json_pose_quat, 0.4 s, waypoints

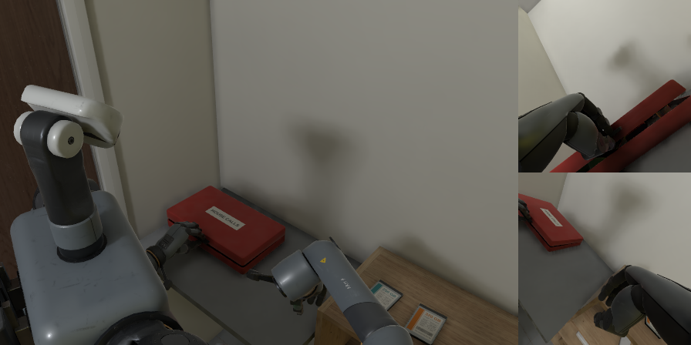R 451 32 994, 0 0 -100, 83 55 0, 20, tips 17 28 123, 25 65 124, 6 65 124, -14 65 121. L 388 485 862, 80 27 -54, -51 -17 -84, 4, tips 17 -32 124, 24 -52 124, 6 -53 124, -13 -51 121. Base. Camera 5 -553 1855, 41 71 -57, 87 -50 0
{"right": {"position": [0.451, 0.032, 0.994], "rotation": [0.002, 0.472, 0.881, 0.002], "gripper": 0.020, "thumb": [0.017, 0.028, 0.123], "index": [0.025, 0.065, 0.124], "middle": [0.006, 0.065, 0.124], "ring": [-0.014, 0.065, 0.121]}, "left": {"position": [0.388, 0.485, 0.862], "rotation": [0.392, -0.712, 0.511, -0.278], "gripper": 0.004, "thumb": [0.017, -0.032, 0.124], "index": [0.024, -0.052, 0.124], "middle": [0.006, -0.053, 0.124], "ring": [-0.013, -0.051, 0.121]}, "base": [0.000, 0.000, 0.000]}

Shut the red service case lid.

{"right": {"position": [0.451, 0.033, 0.994], "rotation": [0.003, 0.475, 0.880, 0.001], "gripper": 0.021, "index": [0.025, 0.066, 0.124], "middle": [0.006, 0.066, 0.124], "ring": [-0.014, 0.064, 0.121]}, "left": {"position": [0.386, 0.485, 0.844], "rotation": [0.384, -0.716, 0.515, -0.274], "gripper": 0.000, "thumb": [0.019, -0.049, 0.118], "index": [0.024, -0.048, 0.123], "middle": [0.006, -0.049, 0.122], "ring": [-0.013, -0.050, 0.121]}, "base": [0.000, 0.000, 0.001]}
